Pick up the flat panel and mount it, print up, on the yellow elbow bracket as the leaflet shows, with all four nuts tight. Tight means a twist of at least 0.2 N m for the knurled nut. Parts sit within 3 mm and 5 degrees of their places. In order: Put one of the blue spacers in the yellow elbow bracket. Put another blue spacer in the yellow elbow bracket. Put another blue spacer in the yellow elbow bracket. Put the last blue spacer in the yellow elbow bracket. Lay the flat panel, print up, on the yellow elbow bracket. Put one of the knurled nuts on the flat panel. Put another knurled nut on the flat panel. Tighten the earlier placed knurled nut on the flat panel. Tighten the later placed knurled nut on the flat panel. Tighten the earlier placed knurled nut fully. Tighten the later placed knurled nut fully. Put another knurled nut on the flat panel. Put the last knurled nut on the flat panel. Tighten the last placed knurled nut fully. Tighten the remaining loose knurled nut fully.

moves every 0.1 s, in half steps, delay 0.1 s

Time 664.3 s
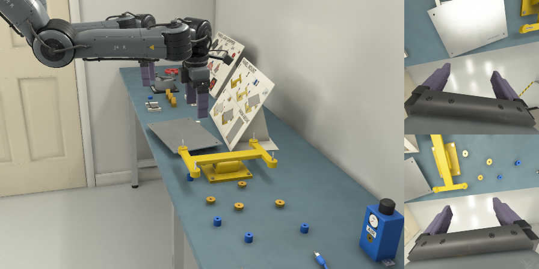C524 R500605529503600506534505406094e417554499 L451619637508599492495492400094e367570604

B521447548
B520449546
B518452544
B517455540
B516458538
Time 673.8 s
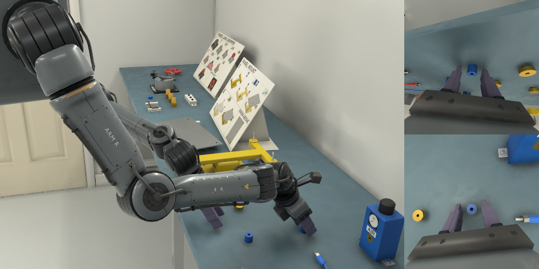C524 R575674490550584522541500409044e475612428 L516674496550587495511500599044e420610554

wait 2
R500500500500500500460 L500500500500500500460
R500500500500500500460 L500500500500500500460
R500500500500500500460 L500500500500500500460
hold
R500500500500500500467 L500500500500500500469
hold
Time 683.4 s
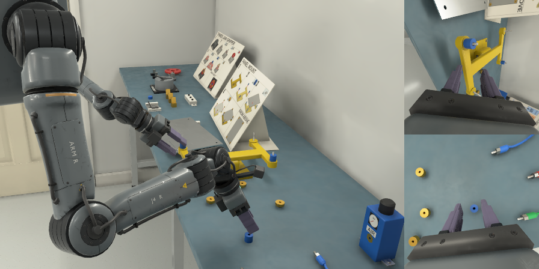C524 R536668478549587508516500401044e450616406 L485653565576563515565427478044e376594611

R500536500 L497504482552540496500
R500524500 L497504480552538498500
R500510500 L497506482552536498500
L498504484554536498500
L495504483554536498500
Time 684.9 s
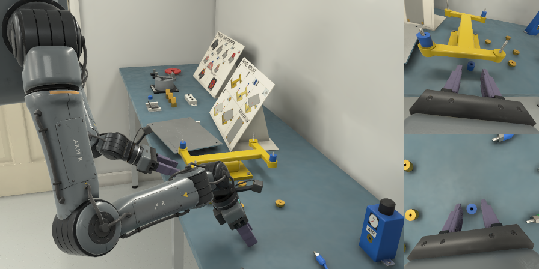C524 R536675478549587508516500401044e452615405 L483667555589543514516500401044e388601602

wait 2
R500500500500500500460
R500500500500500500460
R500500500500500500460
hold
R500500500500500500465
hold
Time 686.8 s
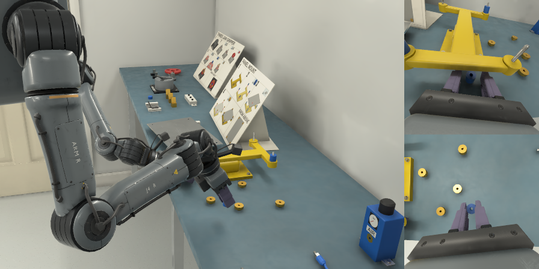C524 R518659504541588523550499413020e447620417 L496673557589544514516500401044e395602598

R439462590500462502500
R441464588502462500500
R441464588504464499500
R442464584504466499500
R447466579504468497500
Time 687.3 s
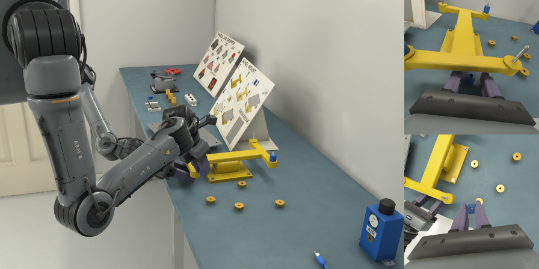C524 R503649526531588536575500434020e443623431 L496673557589544514516500401044e395602599

R458478559502474498500
R475496534502486498500
R488508516502494500500
hold
hold
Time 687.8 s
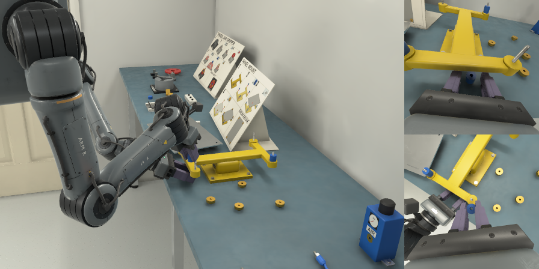C524 R495647538526587542585500447020e443623440 L496673557589544514516500401044e395602599

hold
hold
hold
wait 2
L488494498
L471488496
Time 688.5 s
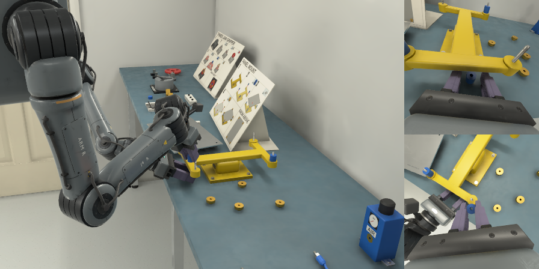C524 R495647538526587542585500447020e443623440 L496673557589544514516500401044e395602599

L450482493
L440474491
L438472489
L442474491
L457480494
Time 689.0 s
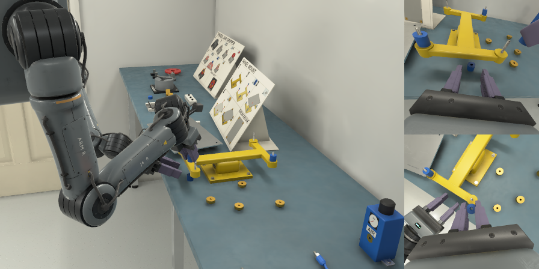C524 R495647538526587542585500447020e443623440 L483667555589544514516500401044e387601603

L473488496
L490492498
hold
hold
hold
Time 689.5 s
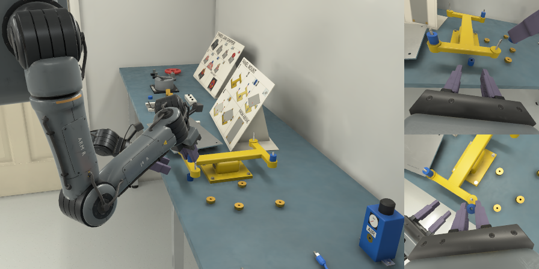C524 R495647538526587542585500447020e443623440 L476664554589544514516500401044e383600604

hold
L517508504
L535518507e525502494
L556524508e537502490
Re490502502 L566528508502502500500e538504486
L558526509e534506485
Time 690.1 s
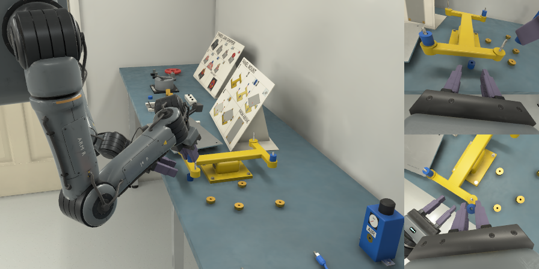C524 R495647538526587542585500447020e443623440 L483668556589544514516500401044e388601602

L544520508500500500500
L535516505
L529512504
L515506504
hold
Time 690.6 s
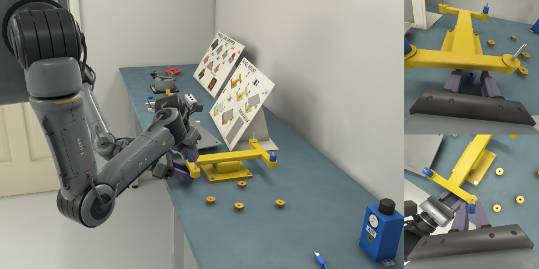C524 R495647538526587542585500447020e442623440 L496673558589543514516500401044e395603598

hold
hold
hold
L488494498
L471488494
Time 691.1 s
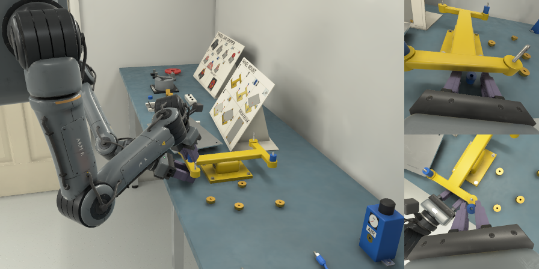C524 R495647538526587542585500447020e442623440 L496673557589543514515500401044e395602599

L452480493
L440474491
L436472492
L442474491
L456480492
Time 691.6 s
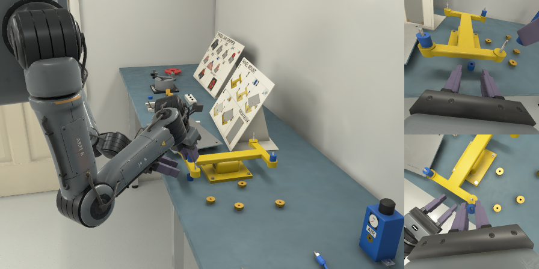C524 R495647538526587542585500447020e442623440 L480666555589544514515500401044e386601603

L473488496
L488494500
hold
L500500500
hold
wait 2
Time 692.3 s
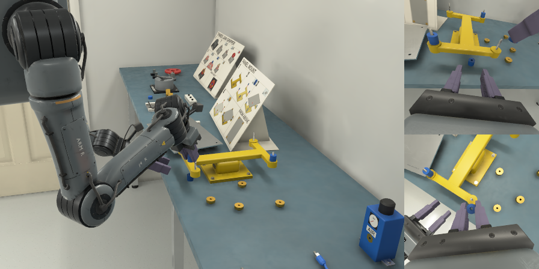C524 R495647538526587542585500447020e442623440 L476664554589544514515500401044e383601604

L516508502e516498498
L537516502e527500494
L557522505e533504489
L564528508e536506486
L558526509
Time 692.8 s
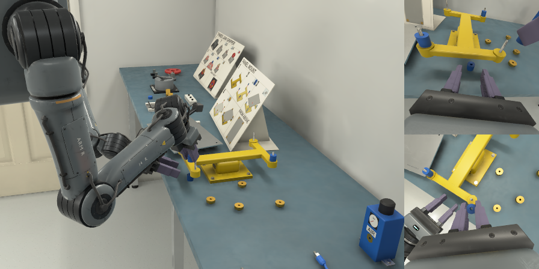C524 R495647538526587542585500447020e442623440 L486668555589543514516500401044e388601602

L546520507
L533516505
L527512504
L515508504
hold
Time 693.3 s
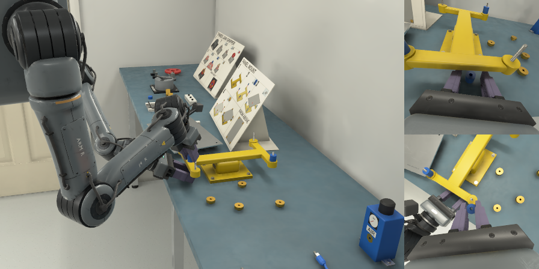C524 R495647538526587542585500447020e442623440 L497673557589543514516500401044e395603598

hold
hold
hold
L488494498
L471486494
L452480493
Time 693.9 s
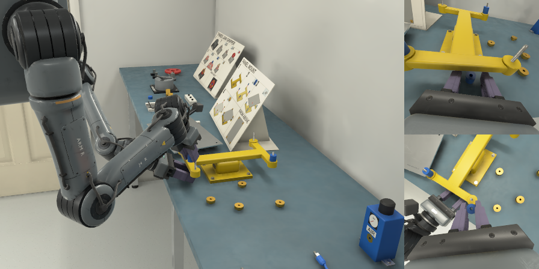C524 R495647538526587542585500447020e442623440 L495672557589543514515500401044e394602600

L440474493
L436472492
L442474491
L456480492
L473488496
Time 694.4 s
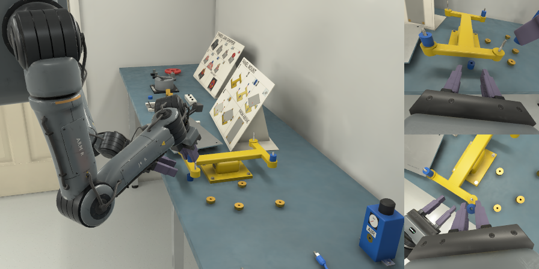C524 R495647538526587542585500447020e442623440 L479665554589544514515500401044e384601604

L488494498
Le504498501
hold
hold
hold
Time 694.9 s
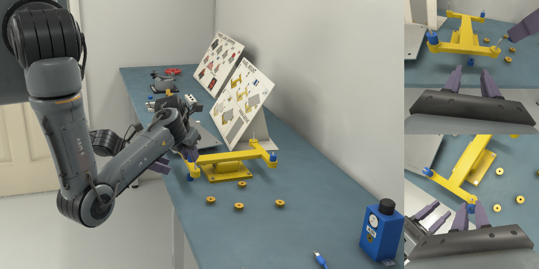C524 R495647538526587542585500447020e442623440 L476664554589543514515500401044e384600604

hold
L519504505
L538510508498500500500
L556520512
L566528510
L560526509
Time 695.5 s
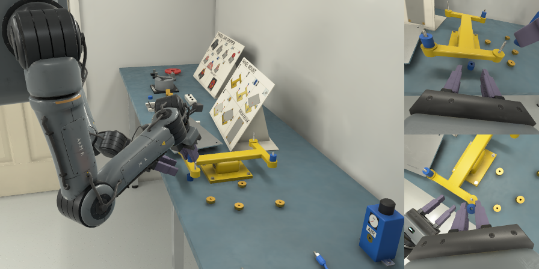C524 R495647538526587542585500447020e442623440 L484667556589544514516500401044e388600603

L546522507
L535516505
L527512504
L517506504
L504502501
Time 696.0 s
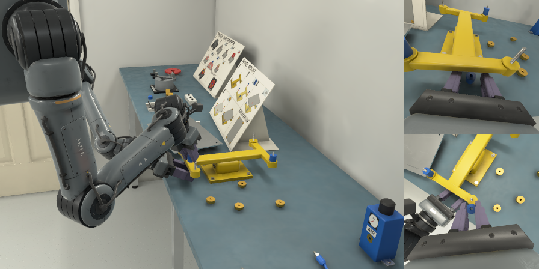C524 R495647538526587542585500447020e442623440 L497672558589544514516500401044e395602599

hold
hold
hold
L486494498
L471486496
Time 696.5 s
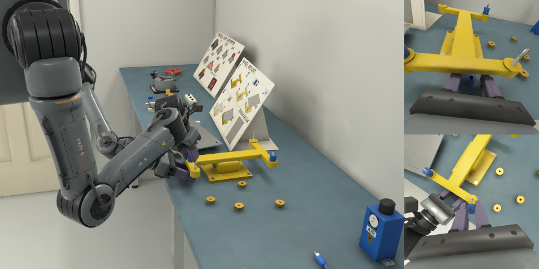C524 R495647538526587542585500447020e442623440 L497673558589544514515500401044e395602599

L453480495e480492515
L440474491e474492518
L438472491
L442474491
L456480492
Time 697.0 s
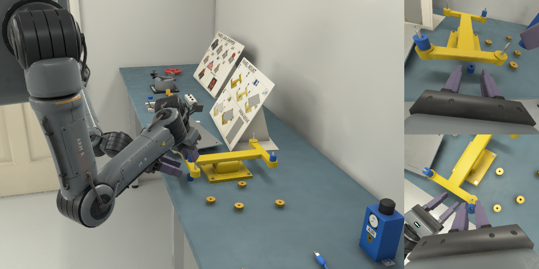C524 R495647538526587542585500447020e442624440 L482666556589544514515500401044e386600604

L473488496
L488494498
hold
L500500500
hold
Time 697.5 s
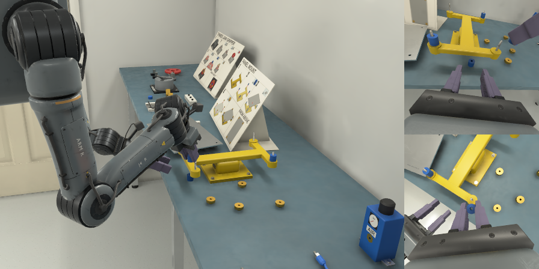C524 R495647538526587542585500447020e442624440 L477663555589544514515500401044e384600605

hold
L516508502
L537516504
L556524508
L564530508
L558526509
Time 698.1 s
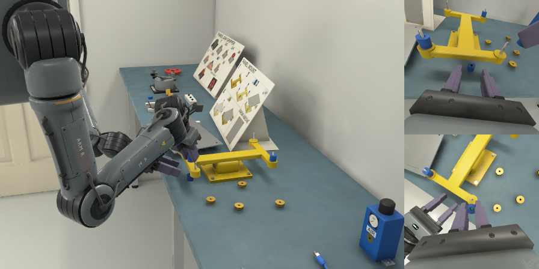C524 R495647538526587542585500447020e442624440 L488669556589543514516500401044e390601602

L546520507
L533516505e526500488
L525512504
L517506504
hold
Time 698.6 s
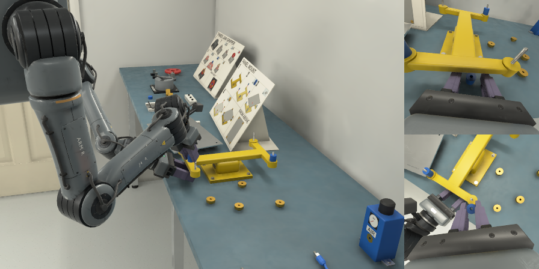C524 R495647538526587542585500447020e442623440 L497672558589544514516500401044e396601599

hold
hold
hold
L486494498
L469486495
L452480493
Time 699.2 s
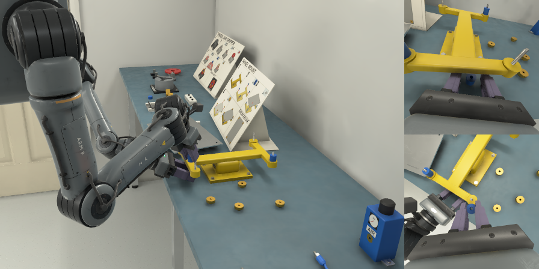C524 R495647538526587542585500447020e442623440 L496672557589544514515500401044e395601600

L442474491
L438472491
L442474491
L456480492
L473488496
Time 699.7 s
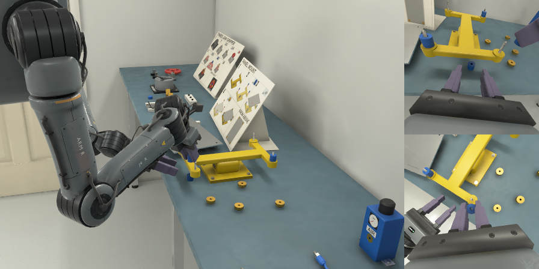C524 R495647538526587542585500447020e442623440 L480665555589544514515500401044e386600604

L488494498
L496498499
hold
hold
hold
L517508504502498500500
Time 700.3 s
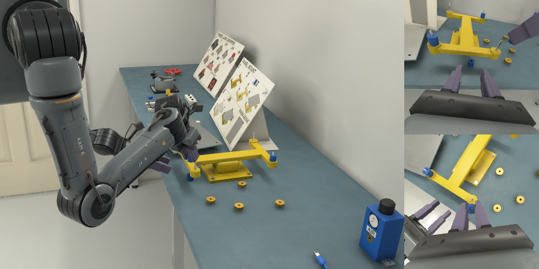C524 R495647538526587542585500447020e442623440 L477663554589544514515500401044e384600604

L537516506e527504492
L555524506e537504490
L564528510e538504486
L558526509
L546520507
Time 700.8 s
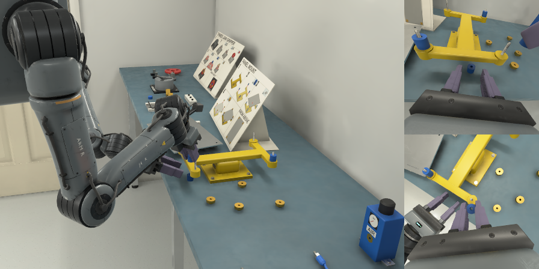C524 R495647538526587542585500447020e442623440 L488668556589543515516500401044e391601601

L535516505
L527512504
L515506504
L504502501
hold
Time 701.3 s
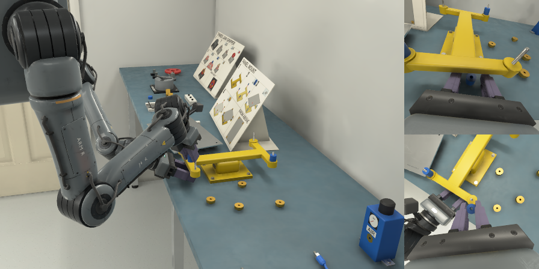C524 R495647538526587542585500447020e442623440 L497672558589543515516500401044e396602599

hold
hold
L486494498
L469486495
L452480493
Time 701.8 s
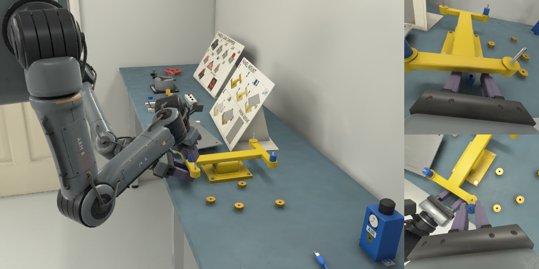C524 R495647538526587542585500447020e442623440 L495672557589544515516500401044e395602599

L442474491
L438472491
L442474491
L456480492
L473488496
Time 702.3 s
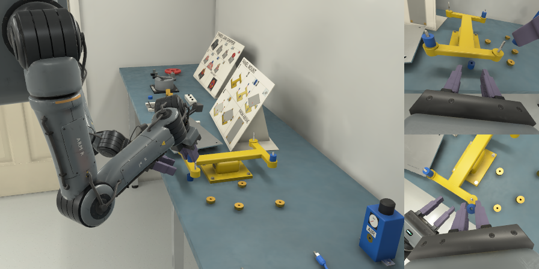C524 R495647538526587542585500447020e442623440 L478664555589544515516500401044e385600604

L488494498
hold
L500500500
hold
hold
L517508504e516498500
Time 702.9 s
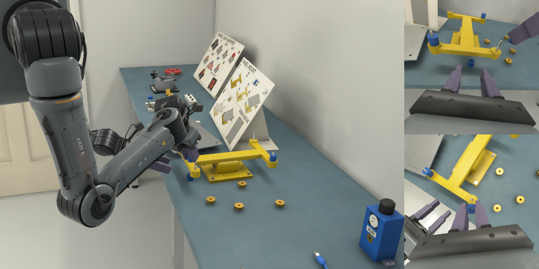C524 R495647538526587542585500447020e442623440 L477663554589544515516500401044e384600604

L537516504500502500500
L558522507
L564528510
L558528509
L546520507
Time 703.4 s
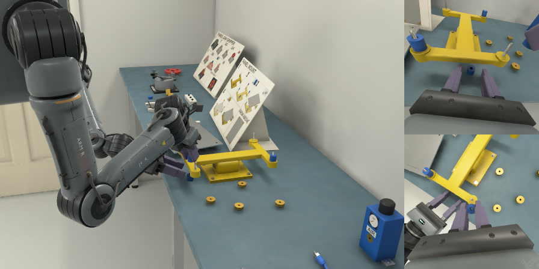C524 R495647538526587542585500447020e442623440 L491670557589543514516500401044e393601601

L533516505
L527512504
L515506504
L504502501
hold
